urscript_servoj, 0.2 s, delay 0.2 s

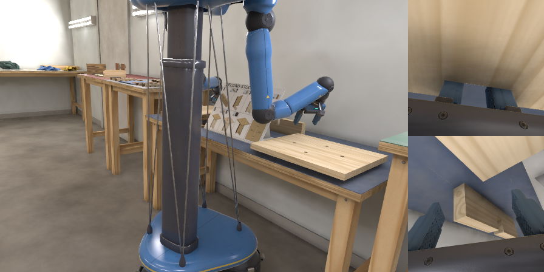R joints 35 2 116 33 -111 -69, 442 -330 808, 33 39 -86, -75 66 0, 94. L joints 14 39 52 7 -78 -30, 691 339 727, 23 -6 -97, 26 97 0, 31. Torso joints 578. Base. Camera -1008 -762 1089, 78 57 -26, 60 -80 4
servoj([0.6146, 0.0406, 2.0308, 0.5798, -1.9459, -1.2129]) # right
rq_move(0) # right
servoj([0.2401, 0.6746, 0.9006, 0.1183, -1.3598, -0.5149]) # left
rq_move(171) # left
set_torso([0.578])
set_base([0.000, 0.000, 0.0000])

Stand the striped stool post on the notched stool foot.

servoj([0.6172, 0.0383, 2.0334, 0.5811, -1.9460, -1.2150]) # right
servoj([0.3001, 0.5114, 1.3737, 0.2505, -1.4788, -0.5311]) # left
rq_move(132) # left
